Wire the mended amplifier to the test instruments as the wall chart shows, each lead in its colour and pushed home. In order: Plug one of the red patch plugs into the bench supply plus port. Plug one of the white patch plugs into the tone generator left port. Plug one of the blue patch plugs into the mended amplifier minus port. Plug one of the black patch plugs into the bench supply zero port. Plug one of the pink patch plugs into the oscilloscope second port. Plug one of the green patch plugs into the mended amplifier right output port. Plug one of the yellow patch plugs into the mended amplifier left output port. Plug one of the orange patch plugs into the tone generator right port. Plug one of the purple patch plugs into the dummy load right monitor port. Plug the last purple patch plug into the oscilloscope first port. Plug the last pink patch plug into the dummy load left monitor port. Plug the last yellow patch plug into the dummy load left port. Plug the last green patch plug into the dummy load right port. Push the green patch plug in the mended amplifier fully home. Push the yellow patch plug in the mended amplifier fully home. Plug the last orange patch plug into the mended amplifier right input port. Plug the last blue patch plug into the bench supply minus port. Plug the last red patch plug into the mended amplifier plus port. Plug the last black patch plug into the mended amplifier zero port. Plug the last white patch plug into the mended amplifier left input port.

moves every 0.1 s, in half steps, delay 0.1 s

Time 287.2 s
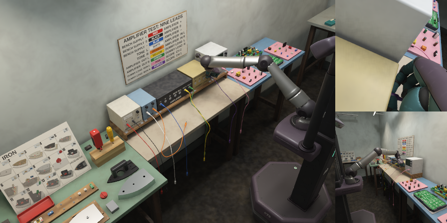C541 R555800685479596517579507562000t514537606i518555609m506545563r489543556l478541551e627739625

R495500507
hold
hold
R495498507
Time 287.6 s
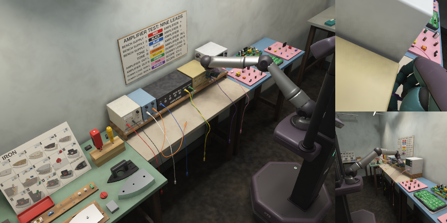C541 R555800685479596517578507562000t514537606i518555609m506545563r489543556l478541551e627739625

hold
R495496507
R493496507
R489496506
hold
R489498506
hold
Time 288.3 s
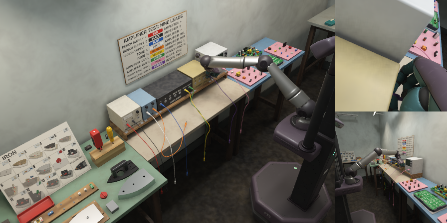C541 R554800685479596517579507561000t513537606i518556609m506545563r489543556l478541551e627739625

R493498507
R495498509
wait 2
R499498504
R504498501e507500507
hold
R504498501t505515491i504484489
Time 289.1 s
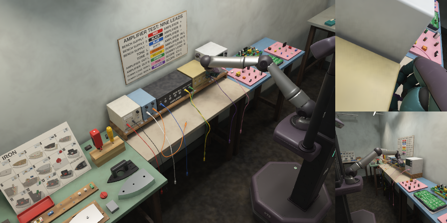C541 R554800685479596517578507562000t514537606i518555609m506545563r489543556l478541551e628739626

Rt501505498i501494497
Rt500499500i500501500
Rt500497500i500503500
Rt500495501i499506500
